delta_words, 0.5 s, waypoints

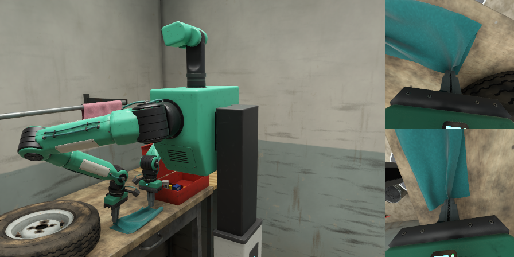R -216 621 1399, 0 100 0, -87 0 49, 2. L -355 620 1243, -13 99 6, -38 0 -92, 2. Base. Camera 656, 0 17 98, 100 2 0

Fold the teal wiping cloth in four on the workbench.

R left 6 down 20 away 1 ccw 1 open 1 L left 4 down 19 tipaway 0 close 1 B500500500
